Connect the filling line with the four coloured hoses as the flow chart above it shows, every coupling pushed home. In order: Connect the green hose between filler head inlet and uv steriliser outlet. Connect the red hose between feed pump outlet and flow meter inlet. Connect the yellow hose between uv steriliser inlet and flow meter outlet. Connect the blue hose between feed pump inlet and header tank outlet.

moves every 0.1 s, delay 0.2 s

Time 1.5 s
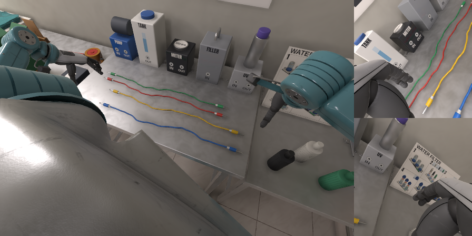C556 R572594321500600500570500571096t515488623i521606624m504606625e598556244 L409616379500600500430500429096t515512623i521394624m504394625e397574294 E545556

hold
R500503500e498510500 L500503500e502506501
R500510500e494529500 L500510500e506517502
R500519501e490545501 L500518500e508526502
R500525501e488551501 L500524500e509530503
R500527500e488550500 L500526500e509530503
R500524500500500500500e490543501 L500523500e507527502
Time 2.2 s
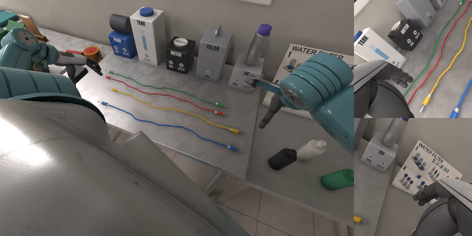C556 R572594320500600500570500571096t515488623i521606624m504606625e596563244 L409617378500600500430500429096t515512623i521394624m504394625e399577294 E545556

R500521500e491539502 L500521500e505525502
R500518500e489539503 L500519500e505525502
R500513500e487538505 L500514500e504523503
R500506499e486527504 L500506500e503515502
Re490513501
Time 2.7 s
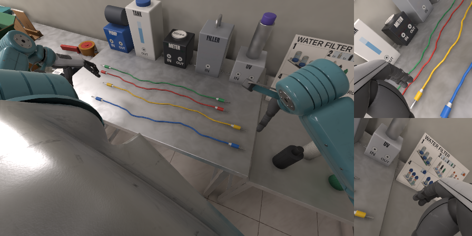C556 R569595318500600500570501571096t515488623i521606624m504606625e587574242 L406617376500600500430500429096t515512623i521394624m504394625e400579292 E545556

hold
hold
hold
hold
E492497
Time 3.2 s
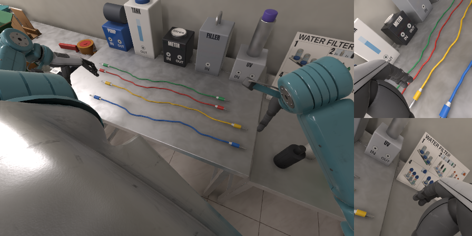C556 R569593317500600500570500571096t515488623i521606624m504606625e583579243 L406616375500600500430500429096t515512623i521394624m504394625e401580293 E545556

E469489
E436479
E404468
E383461
E378459
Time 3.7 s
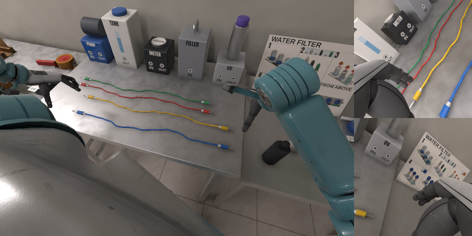C553 R554595326500600500557500582096t515488623i521606624m504606625e580580255 L384617356500600500443500418096t515512623i521394624m504394625e392581274 E535553

E391464
E419473
hold
hold
hold
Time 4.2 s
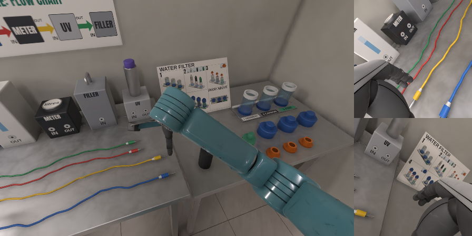C542 R495598337500600500504500600096t515488623i521606624m504606625e556583291 L336620270500600500496500400096t515512623i521394624m504394625e388585205 E502542

hold
hold
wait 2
B501502502
B505509511
B510521524
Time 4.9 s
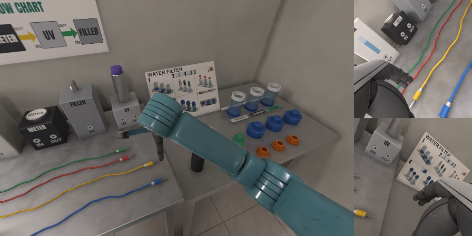C541 R491598336500600500500500600096t515488623i521606624m504606625e554583293 L334621262500600500500500400096t515512623i521394624m504394625e389585200 E500541

B516534537
B520544548
B523550556
B524554559
B524554560
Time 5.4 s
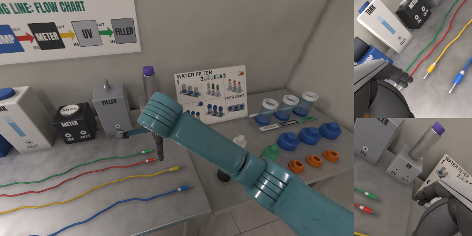C541 R491598336500600500499500600096t515488623i521606624m504606625e558583290 L334621262500600500500500400096t515512623i521394624m504394625e391585201 E500541

B522551557
B520545551
B517537541
B512526529
B506513515
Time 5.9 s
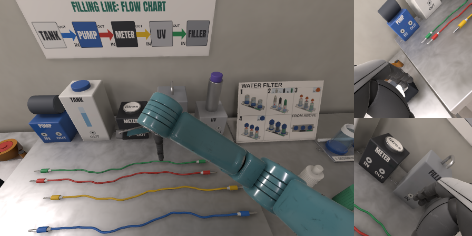C541 R491598336500600499500501600096t515488623i521606624m504606625e557583291 L335621262500600500500500400096t515512623i521394624m504394625e391585201 E500541

hold
hold
hold
hold
hold
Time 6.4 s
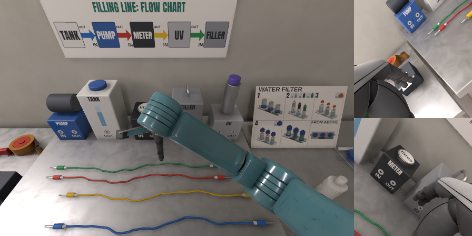C541 R491598336500600500500500600096t515488623i521606624m504606625e553583294 L334620262500600500500500400096t515512623i521394624m504394625e388585200 E500541

hold
hold
Lm500501500
Li498500500m500515500
Li496500500m500547485
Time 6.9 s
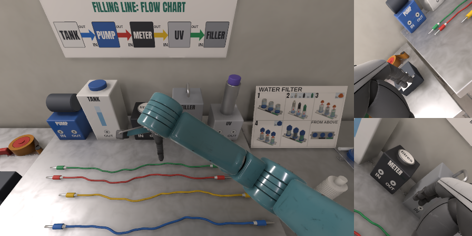C541 R491598336500600500500500600096t515488623i521606624m504606625e554583293 L335621262500600500500500400096t515512623i521394624m504394625e389585200 E500541

Li495500500m501555465
Lm502543453
Li498500500m502519463
hold
hold
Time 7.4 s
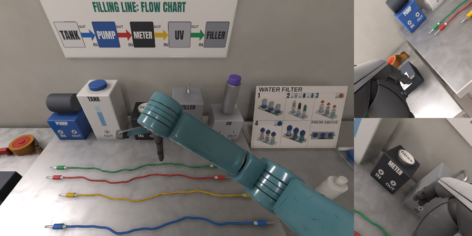C541 R491598336500600500500500600096t515488623i521606624m504606625e554583293 L335621262500600500500500400072t515512623i516396624m505454586e389585200 E500541

hold
Rm500499500
Ri498500500m500485500
Ri496500500m500453485
Ri495500500m501445465
Rm502457453
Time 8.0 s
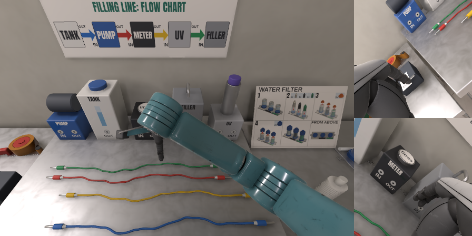C541 R491598336500600500500500600096t515488623i520606624m504597625e554583293 L335621262500600500500500400072t515512623i516395624m506457575e389585200 E500541

Ri498500500m502481463
hold
hold
hold
R505500501500500498500t500505501i499495501 L505500507500500502500t500495501i499505501
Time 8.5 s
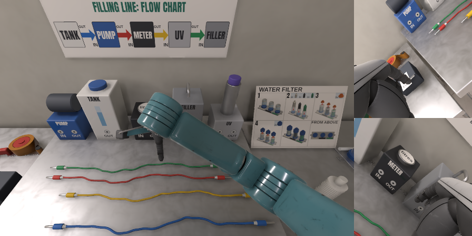C541 R491598336500600500500500600072t515488623i516605624m506544575e554583293 L335621262500600500500500400072t515512623i516395624m506457575e389585200 E500541

R511501502500500496500t500511501i499489501e510494505 L511500516500500504500t500489501i499511501
R516503503501499494500t500512501i500489501e516490508 L518500524501500506500t500488501i500511501
R520505504501499492500t500513500i500488500e519487509 L523500530501501508500t500487500i500512500
R523508505501499490500t500512500i500487500e521485510 L526500535501501510500t500488500i500513500
R525511505501499489500t500513500i500487500e522482511 L528500539501501511500t500487500i500513500
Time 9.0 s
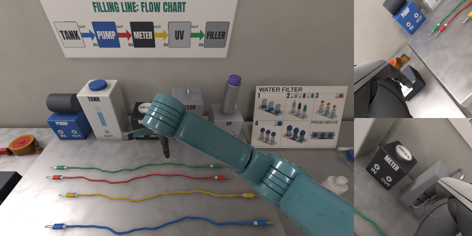C541 R496599337507600501499499600055t515499624i515594625m506544575e557581295 L340621270493600500500500400055t515501624i515406625m506457575e391587200 E500541

R525513505501499488500t500514500i500487500e521480510 L530501541502501512500t500486500i500513500
R525514505501499488500t500512500i500488500e519479508 L531501542502501512500t500488500i500512500
R524515505501499488500t500510500i500488500e516483506 L530502541502500512500t500490500i500512500
R524516505501499488500t500509500i500490500e513493502 L530502541502501512500t500491500i500510500
R523517505501498488500t500508500i500495500e510499500 L530503541501501512500t500492500i500505500
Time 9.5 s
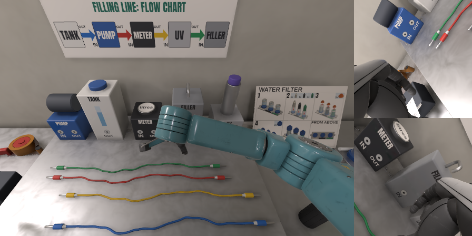C541 R510606340528596503497497600026t515518624i515574625m506544575e568572300 L354621291472596502498502400026t515482624i515426625m506457575e394593203 E500541

R523518505502498488500t500503500i500497500e509501498 L530502541501501512500t500497499i500505499
R523519505502499488500t500503500e507502498 L530503541502501512500t502479494i504523493m500500497
R522520504501499488500t501511497i502487497m500500499 L529505541502501512500t500498500i500501500m500499500
R521521504501499488500t500502500i500499500m500500499 L529507541501501511500t501483495i502515495m500500499
R520522504501499489500t500511497i501490497m500500499 L529507540501501512500t499508502i497488503m500500501e518516537
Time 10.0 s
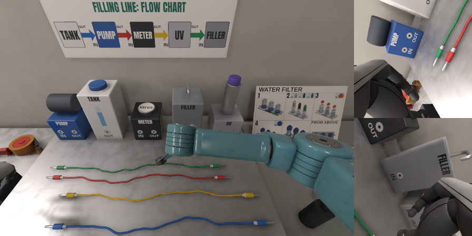C541 R522614342546589507494496600015t515525624i515567625m506543575e573570300 L368622311454589505497504400009t516471623i516438624m506457574e396599217 E500541

R518523503502499489500t499496501i499506501m500500501 L529509540501501512500t499507502
R517524503502498488500 L529511539502501512500m500500501
R513524503501498489500i499507502 L526513536502501511500
R510522502501499491500 L522515530501501509500
R506518501501500493500 L516516521501501507500
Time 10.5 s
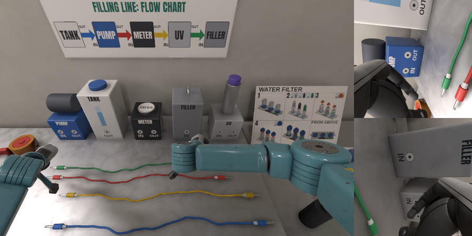C541 R534626345565575511490495599010t515529624i516565625m506543575e574574299 L384627335434575507494505400011t515472624i515435625m506456574e405607236 E500541

R503514500501500495500 L510516512501501505500
L505511505
R500502500500499499500 L501504502500500501500
L500501500
hold
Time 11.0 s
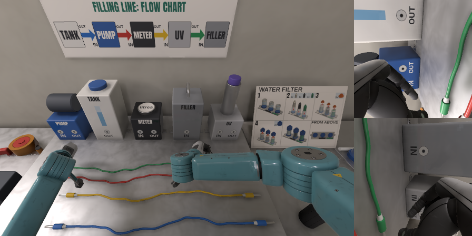C541 R537633345572568512489495599012t515528624i515566626m506543575e571577297 L390633343427568509493505400013t515473624i515434625m506456574e413610244 E500541

hold
hold
Re501504498
Re502514492
Re502524485
Re500527481
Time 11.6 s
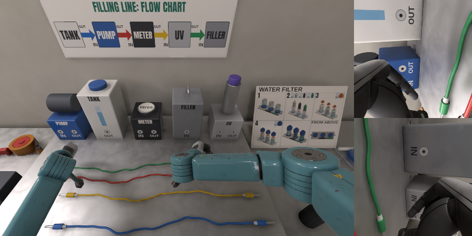C541 R537633345572568512488495599012t515528624i515566626m506543575e572578297 L390633343427568508493505400013t515473624i515434625m506456574e413610244 E500541

Re498527480
Re496527479
Re494526478
Re491524477
Re489523476
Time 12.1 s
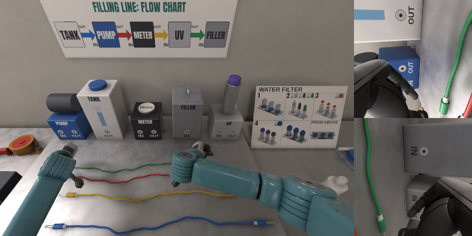C541 R537633345572568512488495599012t515528624i515566626m506543575e571591288 L390633343427568508493505400013t515473624i515434625m506456574e413610244 E500541

Re487521477
hold
hold
hold
R500508501500501500500 L500507500
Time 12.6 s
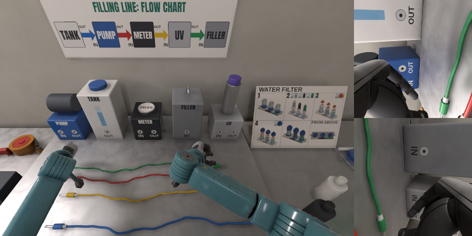C541 R537633345572568512488495599012t515528624i515566626m506543575e566602277 L390633343427568508493505400013t515473624i515434625m506456574e413610244 E500541

R500515502500502500500 L500515500
R499520502500503500500 L500520500
R499521501 L500521501500499500500
R500520500 L500520500
R500517500t500503500i500497500 L500517500t500496500i500502500
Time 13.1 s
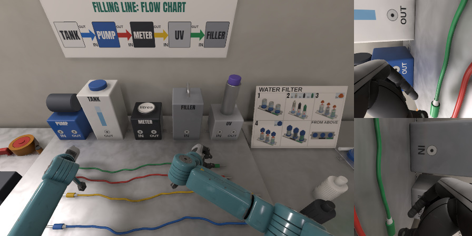C541 R537640346573568510492495600012t515528624i515566626m506543575e564602276 L390640343427568508494505400013t515473624i515434625m506456574e414610243 E500541

R500513500t500505500i500495500 L500513500t500494500i500504500
R500510500i500495500 L500509500
Rt500504500i500494500 Lt500495500i500504500
Rt500504500i500494500 L500501500t500496500i500504500
Ri501494500 Lt501495500i501504500
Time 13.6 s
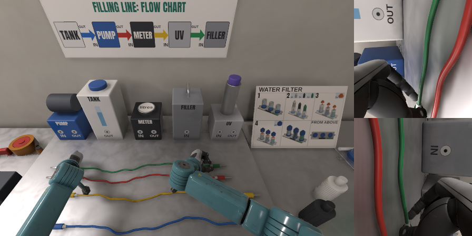C541 R536647346573568510492495600007t515532624i515562626m506543575e562603275 L390647343427568508494505400006t515468624i515437625m506456574e417611243 E500541

Rt501504500i501494500 Lt501495500i501505500
Rt501504500i501494499 Lt501495500i501504500
Rt501501500i500496499 Li500503500
Rt501505499i501493498m500500499 Lt501495498i500505498m500500499
R501501500500501500500t502509497i502489496m500500497 Lt501490497i501509497m500500497
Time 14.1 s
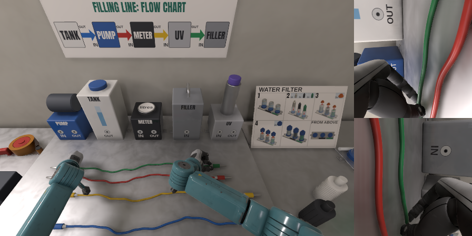C541 R536647346573568510491495599000t514535625i516556626m506543575e562603275 L390647343427568508494505400000t514463625i516442626m506456574e417611243 E500541

Rt502512496i502486495 Lt501493498i501507498
R500501500m500500497 Lm500500497
Rm500500497 Lm500500497
R500499500500499500500m500500497 L501496501500501500500m500500497
R500495501500497501500m500500497 L503487503500503500500
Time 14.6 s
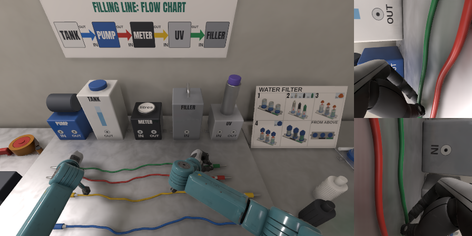C541 R537647346573568509492495600000t514536624i516554626m506544571e562603275 L390647343427568508494505400000t514463625i516443626m506456571e417611243 E500541

R501490502500494501500t502509497i502489496m500500497 L510477506500506500500m500500498
R502485502499490500500t501506499i501492498m500500497 L521470507499510500500
R502481501498485500500t501505499i501494498m500500497 L533469507498515499500
R504479502498482501500 L543472506498518499500
R506479502499481501500t501507498i501493498m500501500 L550477505498519499500t501492498m500500499
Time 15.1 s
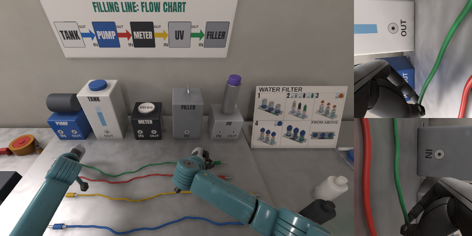C541 R537642347571569517481496598000t514535625i516554626m506544567e567603275 L396637346429568516483504402000t514463625i516443626m506456568e414610244 E500541

R508479503499482501500m500500501 L552482504498519499500t501493498
R510480503498482501500 L554486504498519499500
R513481503498481501500 L555489503498519499500
R515482503498481501500 L555491503498519499500
R517484503498481501500 L555493503498519499500
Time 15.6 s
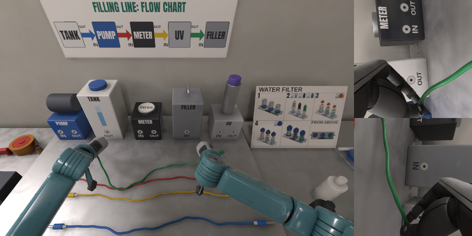C541 R540631349560571537449498586000t514535625i516554626m506544566e585600274 L423626349439570536450501413000t514463625i516443626m507456567e413609247 E500541

R519487504498481501500 L555495503498519499500
R521490504498482501500 L555496503498519498500
R522492504498482501500e538471493 L555497503498519498500
R523495504498481501500 L555499503498519499500
R524499505498481500500t501508498i501492497 L555500503498519499500
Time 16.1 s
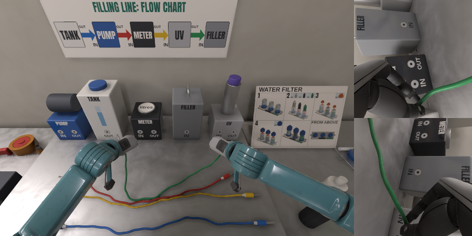C541 R549624351543573553423500563000t514534625i516554626m506544566e605590271 L453623351456573553423500436000t514463625i516443626m507456567e417608254 E500541

R524502506498481501500t501509498i501491497 L555501504498519499500
R522504507498481501500t502510498i502490497m500501499 L555503505498519499500t501492498i501507498
R521507507498481501500t501508498i501491497 L555505505498519499500
R517509507497482501500i501492498 L550505505498518498500t501491498m500500499
R514509508498485501500i501492498 L543506505498516498500t502490497i502509497m500500498
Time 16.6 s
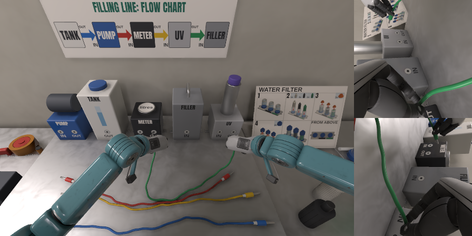C541 R560625354525575562407501536000t514535625i516554626m506544566e621575267 L481624354474575561407499463000t514463625i516443626m507456567e425606266 E500541

R511509508499487501500m500499501 L538506506499514499500t502489497i502510497m500500497e511488522
R509510508499489501500 L536509507499511499500t502488496i502512496e512487522
R507512509499491501500 L537512509499509499500t502487496m500499498
R503511508499494501500 L531514510i502512496
R501509506 L520514510500502500500
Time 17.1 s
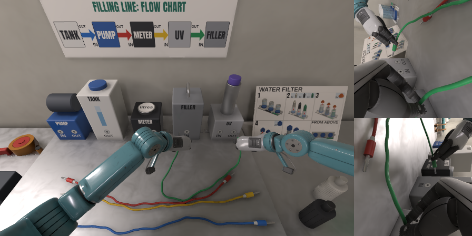C541 R567630359506577564400500509000t514534625i516553626m506544566e623564271 L506628357494577564400499491000t515462625i516443626m507456564e433600277 E500541

R500505503 L509511507500501500500m500500499
L503505503t501488496i501511496
Lt501491497i500508497
R500500500 Lt501493498i500507498m500501502
Lm500501503
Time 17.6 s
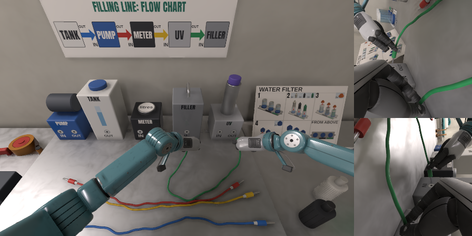C541 R568633361503577563400499505000t514534625i516553626m506544566e620568273 L514633361496577563400500494000t515462625i517443626m507455563e441598281 E500541

R500500501499499499500 L499500501499499500500
R500500504497495499500 L499499504497494500500m500500502
R499499507495491500500 L500498507495491500500
R498499507 L500499508496494500500
R499499507 L500499508
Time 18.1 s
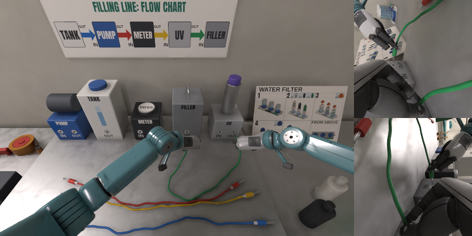C541 R568633362501579561400500501000t514534625i516553626m506544566e619569274 L514633362493579561401499489000t514463625i516443626m507456566e442597281 E500541

R500499508 L499500508
R500499508 L500500507
R500500505 L501500505
hold
R500500500500499500500
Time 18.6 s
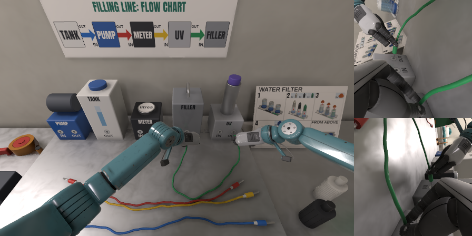C541 R567633366498580559400500497000t514534625i516553626m506544566e615570278 L514633366491580559401499486000t514463625i516443626m507456566e446595284 E500541

hold
hold
hold
R500500504t502513497i502490497 L499500505t502488496i502510496
R500500509t502514496i502489496m500501498 L499500510t502487496i502511496m500500498
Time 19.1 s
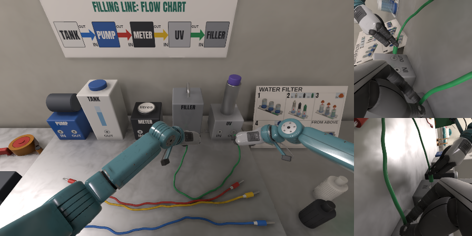C541 R567633366498580559400500496000t514534625i516553626m506544566e615570278 L514633366491580559401499486000t514463625i516443626m507456566e446595284 E500541

R500499512i502488496 L499499512
R501498513t501515495i502487495m500501498 L498499513t501486496i501513496m500499497
R501498514t501516495i503484494m500500498 L498499515t501484495i502515495
R501499514t501518494i503482493 L497500514t501482494i502517494
R502498514t500520493i502479492m500500499 L496499515t501479492i503518493
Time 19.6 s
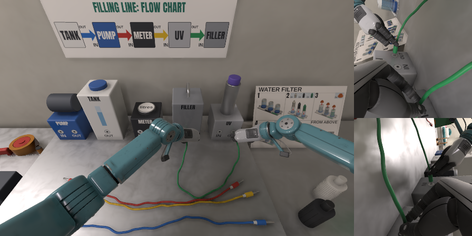C541 R567633370497581559400500496000t516535625i517553626m506545565e612571281 L514633370491581558401499486000t515462625i517443626m507455564e448592287 E500541

R502499515t499522492i501477490 L496500516t500476491i503520491
R501499515t499524491i504475489 L496500516t500474489i503522490
R501499514 L496500516502499500500
R502499514t497523492i504479491
R503499514t496518494i503485494 L495502511
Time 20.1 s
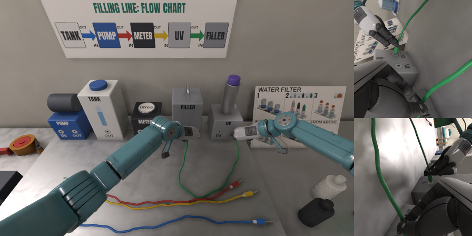C541 R567633373497581558400500495000t521535625i517551626m506545563e609572285 L514632373492581558401499487000t519463626i516445626m507455563e449590290 E500541

Rt495512496i502490496m500500502 L495501510
Rt494510497i500492497m500499503
R502501513m500499504
hold
Rm500500503
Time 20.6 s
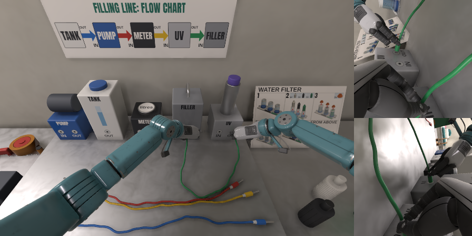C541 R567632373497582558400500495000t521535625i518553626m506544565e609572285 L514632374492581558401500487000t519463625i517445626m507455563e450589290 E500541

R502500515 L496502511
R501501516 L496503512
R501501518 L495503513e500492506
R502501518 L494503513e497491507
R501500511m500500501 L493502513e497493506
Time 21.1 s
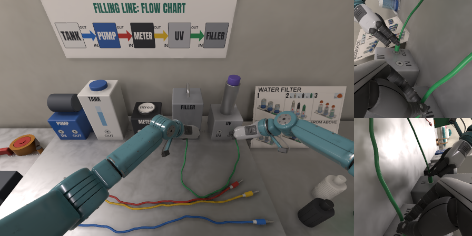C541 R567633374497582558400500495000t520535625i517553626m506544569e608572285 L514632375492581559401500487000t519463625i517445626m507455563e450589291 E500541

hold
hold
hold
R501502503t497509497i501493498 L496502505t498478491i502518492
R500503496t496502498i500501499m500500502 L498502499t497490495i500507496m500501504
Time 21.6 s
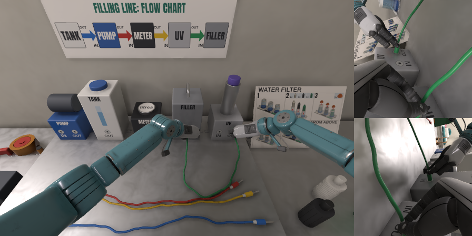C541 R567632375497581558400500495000t519535625i517552626m506544570e607572286 L514632375492581558401500487000t519463625i517445626m507455563e449587292 E500541

R499503496t497495499i499510500m500500504 L498502499t496505498i499494499m500500506
R499501497t497493500i498514500m500500504 L498500499t497510499i499489500m500501506
R499495498500501500500t499493500i499514498 L497491497500499500500t498512500i499489500
R500488497501502500500i499508499 L495481494500497500500t499508501i499490501m500500502
R500481493501506500500t500498500 L488475488501494501500t500503500i500497500m500500502
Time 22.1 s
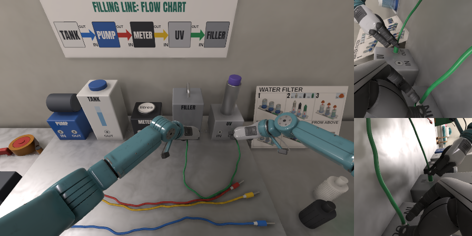C541 R567633373498580559400500496008t515530625i515562626m506544574e610572283 L514632373491580559401499486006t515468624i516438625m507456569e447589289 E500541

R500477488502510499500 L480472482502490501500i500501500
R499476482502513499500i500499500 L469475477503486501500t500499500i500502500m499500502
R499477477502514500500 L461481473503485501500m499500502
R498483472502514500500 L458488473502485501500
R498488470502514500500 L458493474502485501500m500500502
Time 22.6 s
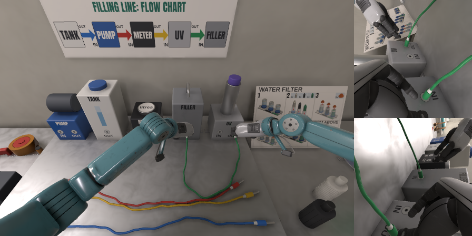C541 R567622367509579561401501512013t515527625i515566625m506544574e619564277 L503619364481578559405499470014t515473624i515433625m506456572e438594285 E500541

R498493469503514500500 L456498474502485502500
R499496468503515500500 L454501474502484502500
R500500467503515500500 L453503474503484502500m500500501
R500503468503516500500 L453505474503484501500
R500506468503516499500 L454507474502484501500
